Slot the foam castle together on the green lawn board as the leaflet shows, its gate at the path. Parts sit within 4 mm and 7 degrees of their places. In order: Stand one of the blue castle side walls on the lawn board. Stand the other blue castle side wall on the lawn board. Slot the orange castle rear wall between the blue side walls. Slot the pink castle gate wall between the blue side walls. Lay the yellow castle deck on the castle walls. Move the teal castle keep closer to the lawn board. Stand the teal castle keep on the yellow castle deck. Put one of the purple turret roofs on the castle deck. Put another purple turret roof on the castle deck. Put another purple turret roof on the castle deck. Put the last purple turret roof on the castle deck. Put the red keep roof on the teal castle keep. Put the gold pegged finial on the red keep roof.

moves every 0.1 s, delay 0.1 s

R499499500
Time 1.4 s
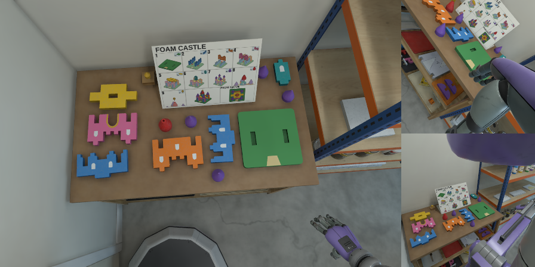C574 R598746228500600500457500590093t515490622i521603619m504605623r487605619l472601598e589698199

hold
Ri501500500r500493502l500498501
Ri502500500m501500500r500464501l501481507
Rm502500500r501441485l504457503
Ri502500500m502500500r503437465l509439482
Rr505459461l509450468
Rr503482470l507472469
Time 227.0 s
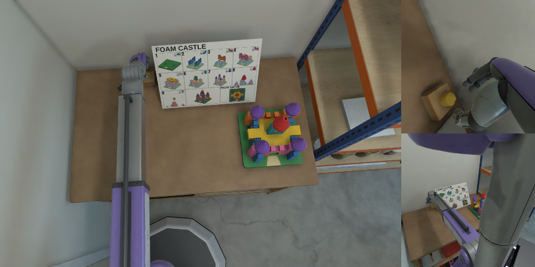C574 R439775400531594515457500590043t515517622i524575623m506574623r491532579l482532570e440724344

R501510499t500504500
R501516499t500504500
R500516499t500504499i500499500m500499500l500500501
R500513499t501508498i500496500m500496499r500499497l501500498
R500509499t500501500i500501500m500501500r500499500l500501500
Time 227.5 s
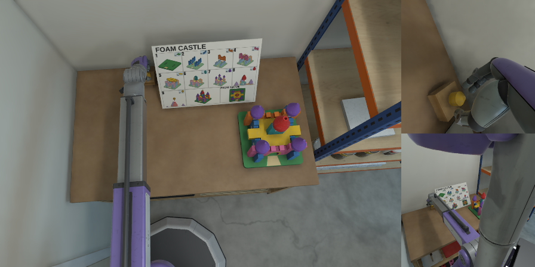C574 R439782400531594514457500590037t515521622i524573623m506572623r491532578l482532570e440731345

R501505499i500501500l500500501
Rr500500501
Rt500499500
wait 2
R500499499t500504500i500497500m500496500
Rt500507500i500494500m500493500
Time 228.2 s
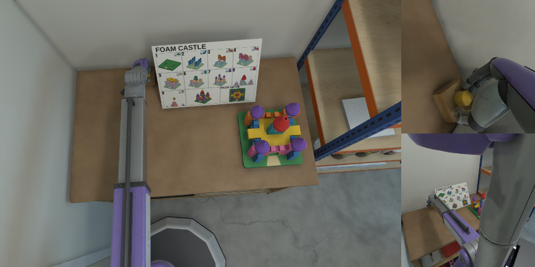C574 R439785400531594515457500590036t515522622i524573623m506573623r492531579l482532571e440732345

Rt500510500i500491500m500490500
Rt500502500i500495500m500499500
Rt500505499m500497499r500500498l501500499
Rt501509497i499497499m500495498r500499496l502499496
Rt501512497i499495499m499493498
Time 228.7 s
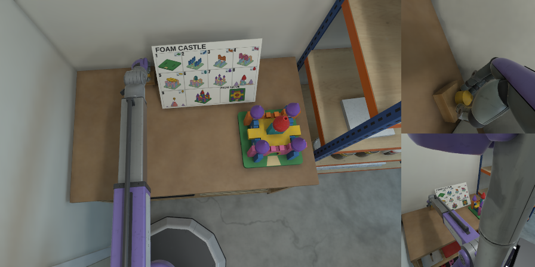C574 R439785400531594515457500590021t515530621i524566623m507566622r492531577l482532570e440732344

Rt501508498m500495499r500499496l502499496
R501493499t500508498i500494499r500499496l502499496
R501482499r500499496l501499496
R500470499t500509498m500494498r500499496l501499496
R500461499r500499496l501500496
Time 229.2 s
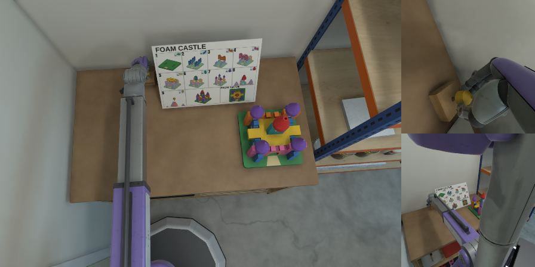C574 R439778400531594515457500590020t515530621i524565623m507565623r492529572l484530563e440726344

R500455499t501510497i499495499r500499496
R501449499r500499496
R502446499r500499496l500500498
R502444498
R503444498t501511497i499494499m499494498r500500496l500501499
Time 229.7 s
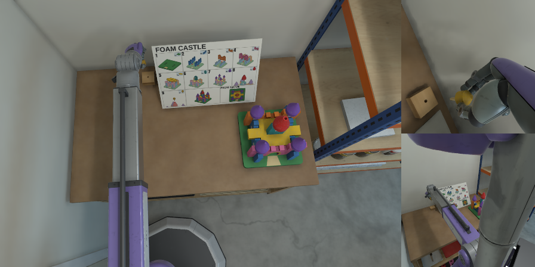C574 R439751400531594515457500590020t515530622i524565623m507565623r492528568l484530558e441703344

R505445497l500501499
R506444496r500500497
R508445495r500500497
R511446494
R515447492
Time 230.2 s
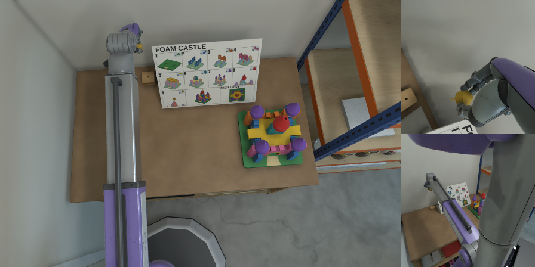C574 R443721398531594515457500590019t515530622i524565623m506564623r492528565l483531557e444677342

R519449489
R524451487500501499500
R528455484
R533460482500501500500
R538465479
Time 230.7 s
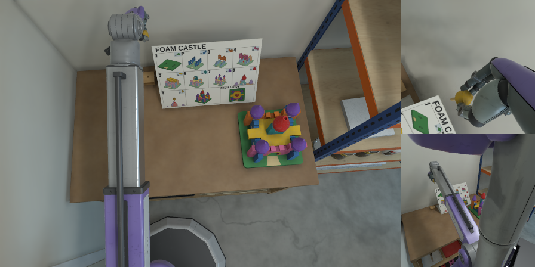C574 R456696391531594515458500591019t515530622i524565623m506564623r492528565l483531557e455656336

R541471478500502500500
R543477476
R546481475
R547486474500501500500
R549490474500502500500
